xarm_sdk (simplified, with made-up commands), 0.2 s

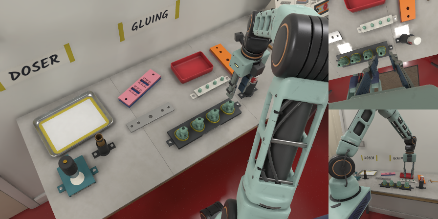R 395 -317 127, 1 0 -100, 0 -100 0, 40. Base. Camera 37 204 906, 45 -29 -84, -52 -85 1
arm.set_servo_cartesian([394.7, -316.7, 126.5, -179.8, -0.5, -0.2])
arm.set_gripper_position(249)
base.move(0.0, 0.0, 0.0)

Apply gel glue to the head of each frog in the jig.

arm.set_servo_cartesian([401.6, -343.8, 156.5, -179.8, -0.5, 0.3])
